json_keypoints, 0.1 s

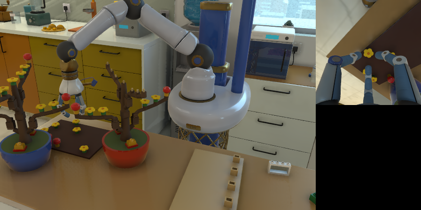R 370 -418 62, 0 0 -100, 95 32 0, 38, tips 0 -27 146, 24 14 146, -23 13 146. Base. Camera 1198 289 585, -84 -35 -42, -39 92 1
{"arm": {"points": [369.9, -418.1, 182.1, 342.6, -427.3, 62.0, 397.5, -408.6, 62.1], "thumb": [0.0, -27.2, 146.4], "index": [23.6, 13.8, 146.3], "middle": [-22.9, 13.3, 146.1]}, "base": [0.0, 0.0, 0.000]}

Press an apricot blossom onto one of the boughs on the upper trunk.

{"arm": {"points": [370.1, -417.3, 181.7, 342.8, -426.9, 61.6, 397.8, -408.1, 61.7], "thumb": [0.0, -26.3, 146.0], "index": [23.5, 13.8, 146.4], "middle": [-23.0, 13.4, 146.1]}, "base": [0.1, 0.0, 0.000]}
